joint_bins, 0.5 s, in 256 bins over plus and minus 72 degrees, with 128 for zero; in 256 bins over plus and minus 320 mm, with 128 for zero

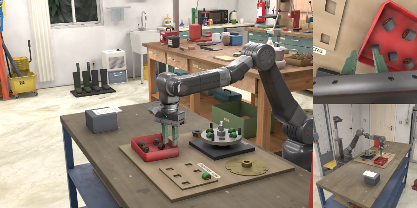R joints -9 44 49 0 87 -22, 684 28 1160, 0 0 -100, 51 -86 0, 33. Torso joints 527. Base. Camera 1196 1336 1705, -32 -91 -27, -94 34 -3

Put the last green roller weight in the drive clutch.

110 127 129 128 127 170 76 128 128 128 128
